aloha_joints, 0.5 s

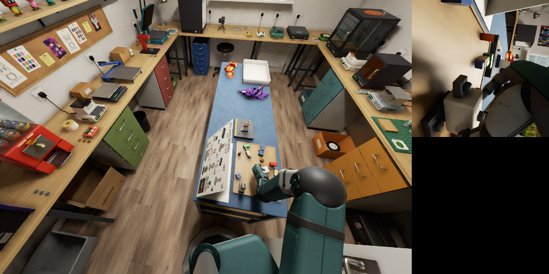R joints -59 61 114 -55 -63, 373 476 863, 75 19 -64, -25 97 0, 36, tips 15 12 125, 15 82 125, 6 43 73. Torso joints 743. Base. Head 77 55. Camera -44 244 1684, 13 56 -82, 98 -22 0
[-1.030, 1.065, 1.991, -0.952, -1.108, 0.37, 0.015, 0.012, 0.125, 0.015, 0.082, 0.125, 0.006, 0.043, 0.073, 0.743, 0.000, 0.000, 0.000, 1.349, 0.960]

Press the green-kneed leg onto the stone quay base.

[-1.032, 1.000, 2.051, -0.951, -1.018, 0.38, 0.015, 0.010, 0.125, 0.015, 0.083, 0.125, 0.006, 0.043, 0.074, 0.743, 0.000, 0.000, 0.000, 1.348, 0.960]
